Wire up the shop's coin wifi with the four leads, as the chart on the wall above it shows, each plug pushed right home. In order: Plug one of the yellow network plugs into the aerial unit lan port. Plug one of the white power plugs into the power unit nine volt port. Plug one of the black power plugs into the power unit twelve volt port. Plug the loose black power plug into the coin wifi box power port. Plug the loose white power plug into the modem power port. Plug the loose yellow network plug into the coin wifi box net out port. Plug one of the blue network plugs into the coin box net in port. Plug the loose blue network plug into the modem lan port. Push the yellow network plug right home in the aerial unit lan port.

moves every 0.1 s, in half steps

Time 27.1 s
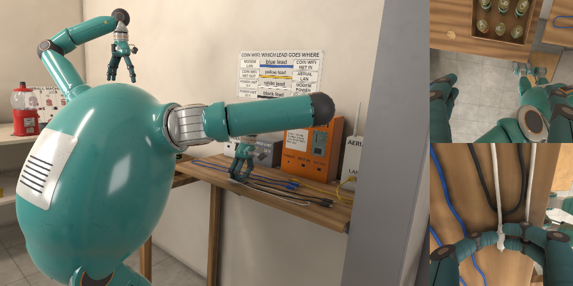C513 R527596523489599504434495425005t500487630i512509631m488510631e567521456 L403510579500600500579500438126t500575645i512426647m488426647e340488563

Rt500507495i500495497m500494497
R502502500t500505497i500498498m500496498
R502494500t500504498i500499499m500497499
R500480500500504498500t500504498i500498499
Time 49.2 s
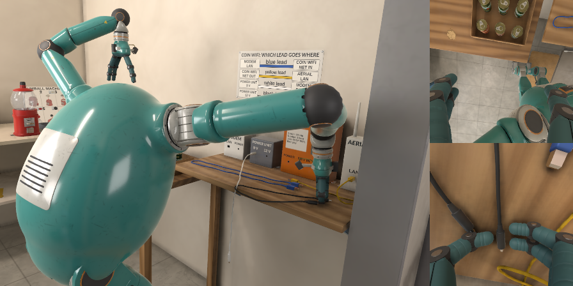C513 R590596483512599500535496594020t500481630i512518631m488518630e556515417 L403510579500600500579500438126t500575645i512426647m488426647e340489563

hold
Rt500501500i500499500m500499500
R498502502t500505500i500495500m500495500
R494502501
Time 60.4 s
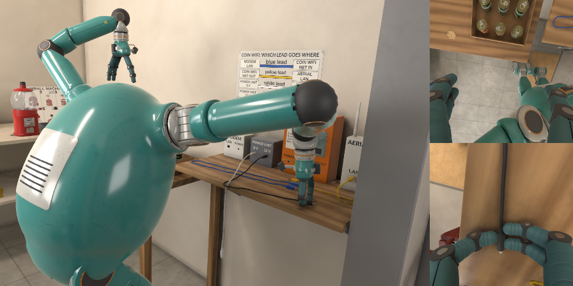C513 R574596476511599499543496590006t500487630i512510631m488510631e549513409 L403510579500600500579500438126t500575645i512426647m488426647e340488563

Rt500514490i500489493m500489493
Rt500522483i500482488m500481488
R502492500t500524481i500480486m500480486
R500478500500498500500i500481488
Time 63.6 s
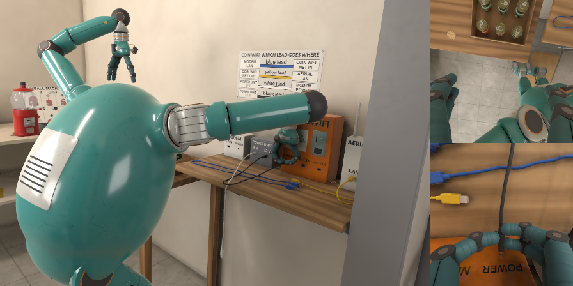C513 R572585545500600507426495567003t500489629i512508630m488510631e566521467 L403510579500600500579500438126t500575645i512426647m488426647e340489563

R507500507500500498500
R507500507502500496500
R509500507504500496500
R511500509504500496500
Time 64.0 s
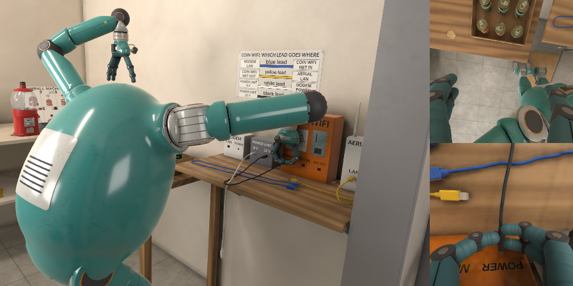C513 R573585546501600508425495566003t500489629i512508630m488510631e566521467 L403510579500600500579500438126t500575645i512426647m488426647e340489563

R511500511505500494500
R513500511505500494500
R513498511504502496500
R513498511504502496500
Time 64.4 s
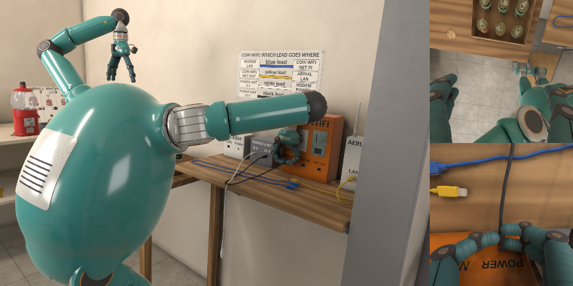C513 R574585547504599510426496567003t500489629i512508630m488510631e566521467 L403510579500600500579500438126t500575645i512426647m488426647e340489563

R517498514507500495500
R518498516507500495500
R518498518
hold
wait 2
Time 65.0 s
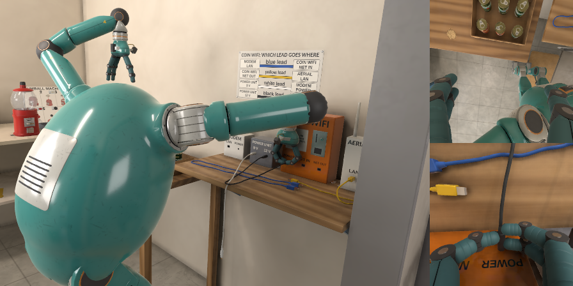C513 R574585547506599512425496566003t500489629i512508630m488510631e566521466 L403510578500600500579500438126t500575645i512426647m488426647e340489563

Re504514504
Re504528504 Le500500500
Re504536504
Re504540504
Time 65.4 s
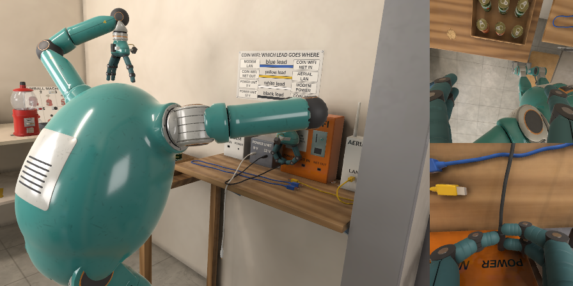C513 R574585547506599512425496566003t500489629i512508630m488510631e567526466 L403510578500600500579500438126t500575645i512426647m488426647e340489563

Re503544508
Re501542508
Re499540508
Re499540512
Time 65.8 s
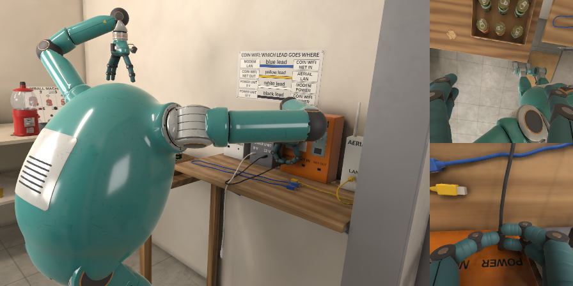C513 R574585547506599512425496566003t500489629i512508630m488510631e568535466 L403509578501600500579500438126t500575645i512426647m488426647e340488563

Re499544514
Re496548516
Re494546517
Re492546519
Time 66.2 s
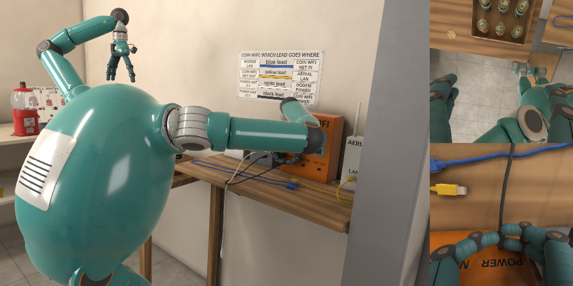C513 R574585547506599512425496566003t500489629i512508630m488510631e567545468 L403509578500600500579500438126t500575645i512426647m488426647e340489563

Rt500523480m500478485e490546519
R509500509t500518486i500486491m500484489
R502502500t500504496i500499497m500498496
R500502498502500498500t500492499i500510500m500509499
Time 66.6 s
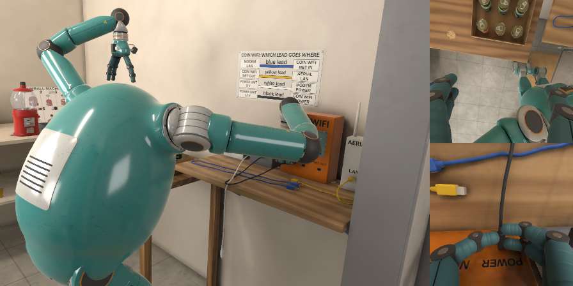C513 R574585547507599513425496567003t500489629i512509630m488510631e566551468 L403510579500600500579500438126t500575645i512426647m488426647e340489563

Rt500489501i500512501m500511500
Rt500488502i500513502m500511501
R498498500t500494501i500507501m500506500
R496488498i500502500m500502500
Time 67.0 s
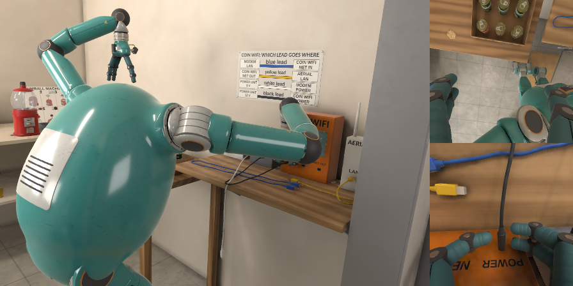C513 R574585547507599514425496566026t500478630i512521631m488521631e566551468 L403510579500600500579500438126t500575645i512426647m488426647e340489563

R495474493t500501500
R484456480500502500500t500501500i500499500m500499500
R472444463500508500500
R459454435500524500500
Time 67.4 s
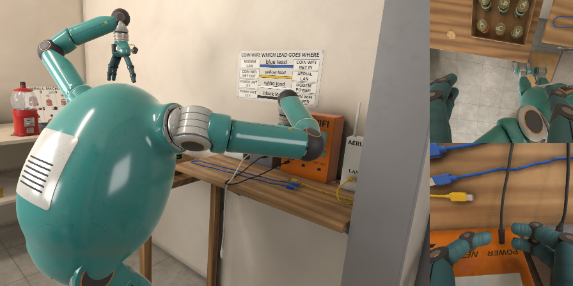C513 R571578544507599514426496567025t500478630i512521630m488521630e567547465 L403510579500600500579500438126t500575645i512426647m488426647e340489563

R449476410498540500500
R447492396496556504500
R447498394493568511500
R449500394491578523500
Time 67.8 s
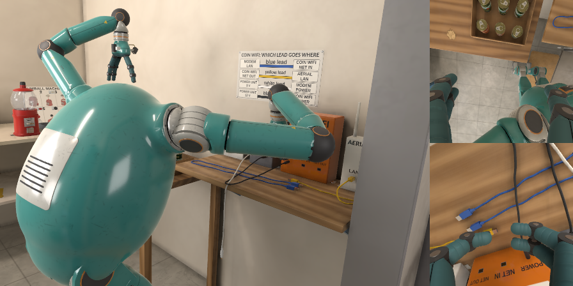C513 R561574524510599510453496588025t500479629i512520630m488520630e568543448 L403510579500600500579500438126t500575645i512426647m488426647e340489563

R453502396490582533500
R465502418495566532500e480464409
R476500445499546526500e478466425
R482500460500534520500e477466435
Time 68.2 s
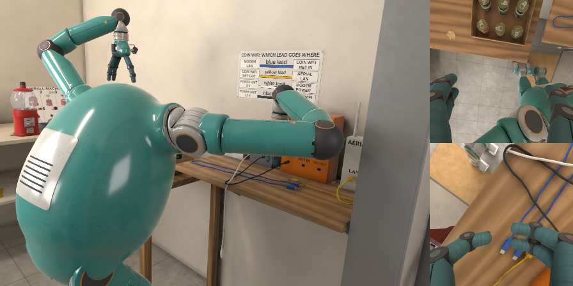C513 R551574503491599505508496600025t500479629i512520630m488520630e564536429 L403510579500600500579500438126t500575645i512426647m488426647e340489563

R484500462500532518500e478488445
R484502462502532518500e481526452
R482502460504534521500e481566454
R479500450510540523500e471606453
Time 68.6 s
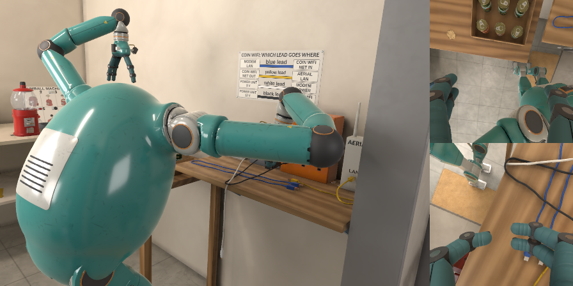C513 R547574496481598510529496596025t500479629i512520630m488520630e559541417 L403510579500600500579500438126t500575645i512426647m488426647e340488563

R476500441513546528500
R475502437513548530500
R473504435517548528500
R469512434521548526500e400618443
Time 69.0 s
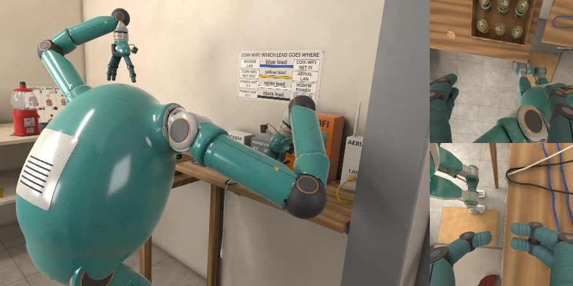C513 R541574482466589532564497577025t500479629i512520630m488520630e546566404 L403510579500600500579500438126t500575645i512426647m488426647e340489563

R469518434525546525500e375594430
R468530438529546525500e344560413
R466552440535546526500e300546410
R468572446542544525500e276536436
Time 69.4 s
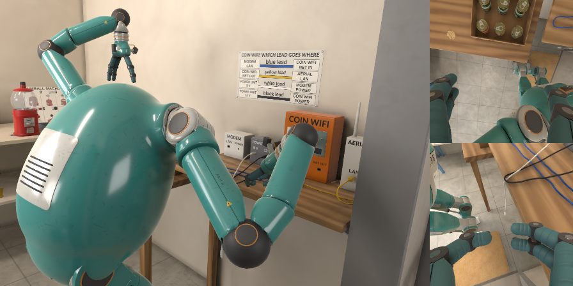C513 R534581469467570563587497549025t500479629i512520630m488520630e512583386 L403510579500600500579500438126t500575645i512426647m488426647e340489563

R476594461546534523500e293540484
R486612480548520519500
R490624495546510517500
R492626503542502517500
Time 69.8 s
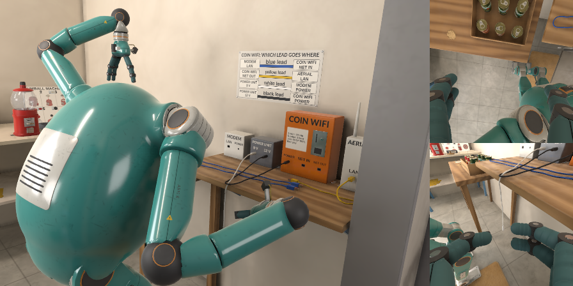C513 R530604464472538588595499531025t500479629i512520630m488520630e476595391 L403510579500600500579500438126t500575645i512426647m488426647e340488563

R491622509537498512500
R488622515531498509500e491552565
R487616529517500506500
R485608545
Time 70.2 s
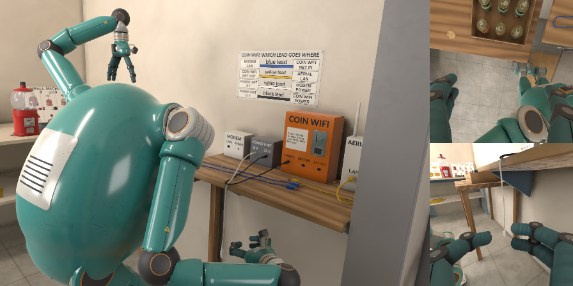C513 R527630468469513594595499532025t500479629i512520630m488520630e472606405 L403510579500600500579500438126t500575645i512426647m488426647e340489563

R483596561498498498500
R482588576
R480576588
R478566594496500500500
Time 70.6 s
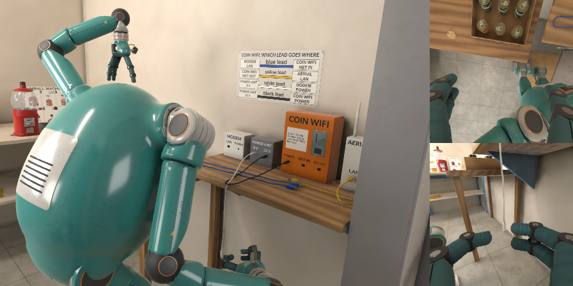C513 R523649484468513594595498533025t500479629i512520630m488520630e474612416 L403510579500600500579500438126t500575645i512426647m488426647e340489563

R478556590
R481550580
R485542567
R488534553
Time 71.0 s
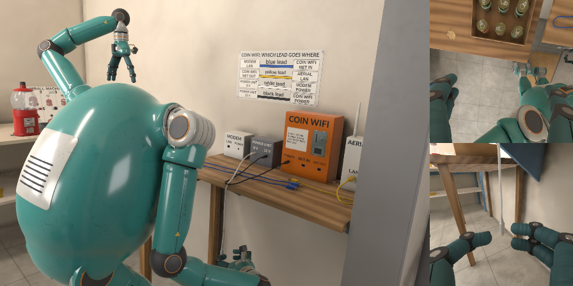C513 R519660502468514594594499533025t500479629i512520630m488520630e474616427 L403510579500600500579500438126t500575645i512426647m488426647e340489563

R492522535
R496512522
R499506510
hold
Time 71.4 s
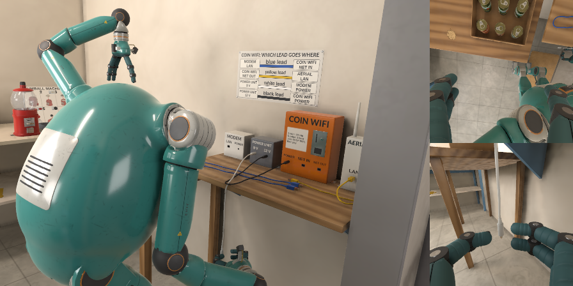C513 R517664508468515594595499533025t500479629i512520630m488520630e475617430 L403510579500600500579500438126t500575645i512426647m488426647e340489563

R500500500
hold
R500500502
R497504512
R491508523
R486512533502500498500
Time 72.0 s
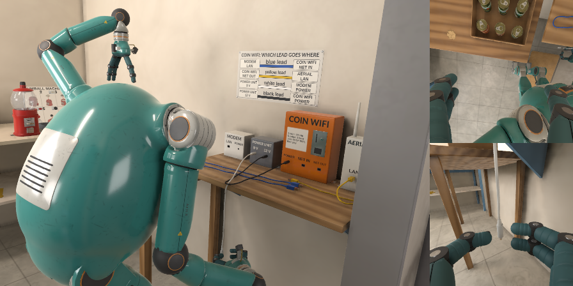C513 R517665510468515594595499533025t500479629i512520630m488520630e475618432 L403510579500600500579500438126t500575645i512426647m488426647e340489563

R484514538
R486512533502500498500
R492508521
hold
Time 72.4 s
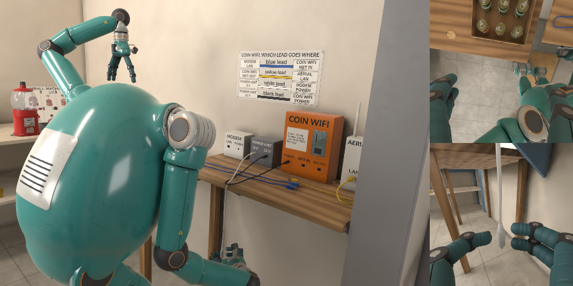C513 R514667517468514594594497533025t500479629i512520630m488520630e475619436 L403510579500600500579500438126t500575645i512426647m488426647e340489563

hold
R500500500
hold
Rt500503500i500497500m500497500
R500498504t500505500i500495500m500495500
R499496506
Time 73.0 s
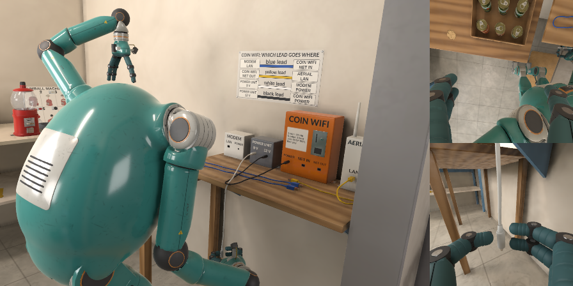C513 R514667518468514594594497533019t500482630i512517630m488517630e475619436 L403510579500600500579500438126t500575645i512426647m488426647e340489563

Rt500504500i500495500m500495500
R500498502t500503500i500495500m500495500
Rt500503500i500495500m500495500
Rt500503500i500495500m500495500
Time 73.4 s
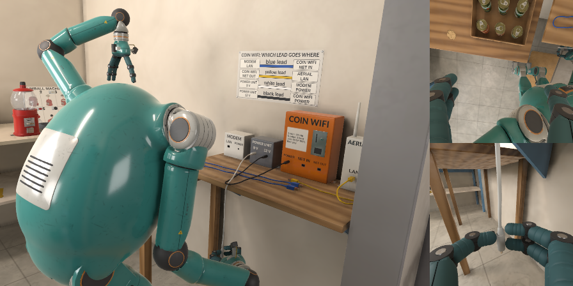C513 R514667518468514594594497533010t500485630i512512630m488512630e474619437 L403510579500600500579500438126t500575645i512426647m488426647e340489563

Rt500504500i500495500m500495500
Rt500504500i500495500m500495500
Rt500499500i500495500m500498500
Rt500503497i500497498m500497498
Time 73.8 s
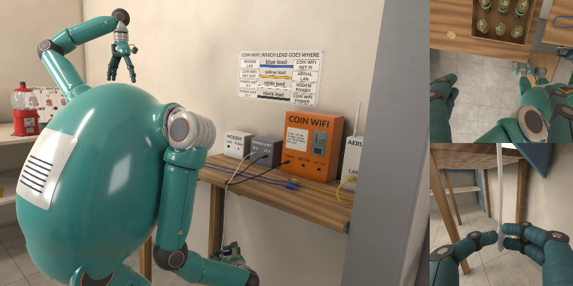C513 R514667518468514594594497533005t500486631i512508631m488509631e474619437 L403510579500600500579500438126t500575645i512426647m488426647e340489563

Rt500513490i500491493m500489492
Rt500522483i500485489m500483488
Rt500524480i500483487m500480485
Rt500525480i500482487m500479485
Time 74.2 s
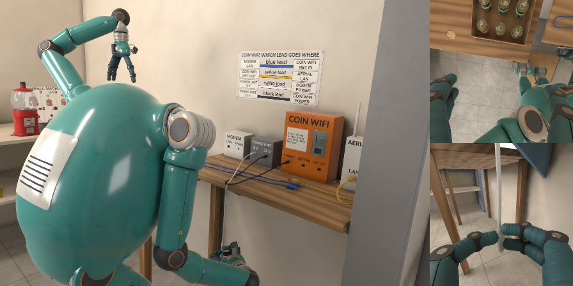C513 R514667518468514594594497533004t500488630i512508630m488509631e474619437 L403510579500600500579500438126t500575645i512426647m488426647e340489563

Ri500480487
Rt500525479i500480486m500478485
hold
R499496494
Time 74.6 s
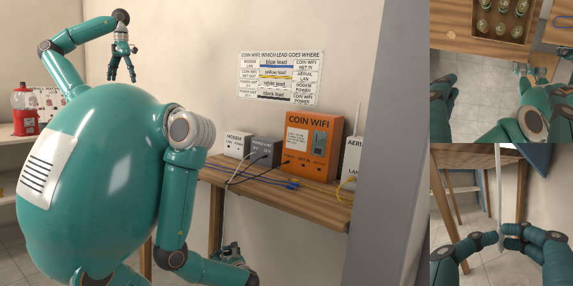C513 R514667518468514594594497533003t500488630i512507631m488510631e474619437 L403510579500600500579500438126t500575645i512426647m488426647e340489563

R500490486
R501480470
R503470454
R503454434e476486461
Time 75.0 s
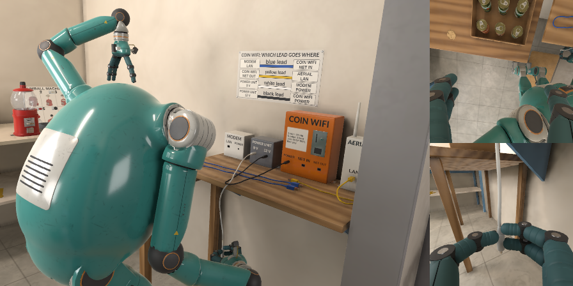C513 R514661510468514594594497533003t500488630i512507631m488510631e472617432 L403510579500600500579500438126t500575645i512426647m488426647e340489563

R503442418
R504436410
R504432408502500502500
R505422414
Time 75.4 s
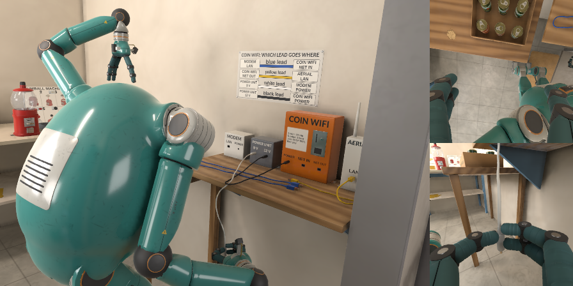C513 R515649493468514594595497532003t500488630i512507631m488510631e466612420 L403510579500600500579500438126t500575645i512426647m488426647e340488563

R506412422
R507402434
R509396451502502500500e486474460
R510388467e491478467
